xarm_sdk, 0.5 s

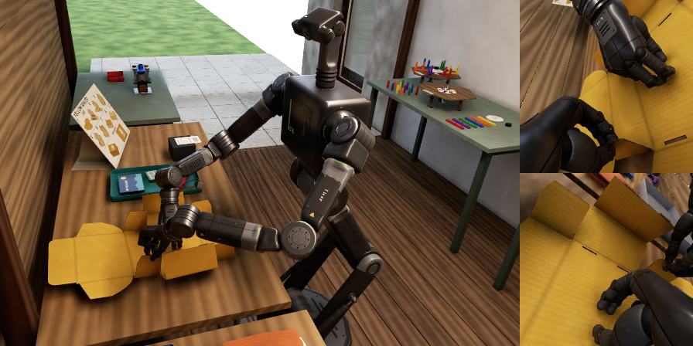R 481 -10 817, 0 0 -100, 17 99 0, 19, tips 15 30 124, 24 63 125, 6 65 125, -10 41 65, -21 39 58. L 573 112 880, 35 2 -94, -31 95 -9, 0, tips 13 -41 123, 23 -52 124, 6 -56 125, -10 -40 65, -22 -39 58. Base. Camera 656 1136 1728, -33 -81 -48, -94 35 5
right.set_servo_cartesian([481.4, -9.9, 816.9, 180.0, -0.2, 170.4])
right.set_gripper_position(171)
right.move_thumb(15.3, 29.9, 123.6)
right.move_index(23.7, 63.1, 124.8)
right.move_middle(6.3, 65.4, 124.7)
right.move_ring(-9.6, 40.7, 64.9)
right.move_little(-20.9, 39.4, 58.4)
left.set_servo_cartesian([573.2, 112.1, 879.9, -174.5, 19.5, -160.1])
left.set_gripper_position(0)
left.move_thumb(12.6, -40.8, 123.4)
left.move_index(23.4, -51.8, 123.9)
left.move_middle(6.1, -56.5, 125.3)
left.move_ring(-9.8, -40.0, 64.8)
left.move_little(-21.5, -39.2, 58.1)
base.move(0.0, 0.0, 0.0)

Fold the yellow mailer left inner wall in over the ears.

right.set_servo_cartesian([479.5, -11.9, 806.0, 180.1, -0.3, 170.4])
right.set_gripper_position(202)
right.move_thumb(15.6, 28.2, 123.7)
right.move_index(23.2, 65.3, 125.3)
right.move_middle(6.3, 65.6, 124.8)
right.move_ring(-9.6, 40.7, 65.1)
right.move_little(-20.6, 39.4, 58.4)
left.set_servo_cartesian([517.9, 109.8, 870.3, -174.5, 15.0, -164.4])
left.move_thumb(20.0, -63.0, 114.1)
left.move_index(20.6, -42.7, 120.2)
left.move_middle(5.1, -42.5, 118.3)
left.move_ring(-9.7, -39.9, 59.3)
left.move_little(-20.4, -40.2, 54.5)
base.move(-0.1, 0.0, 0.0)
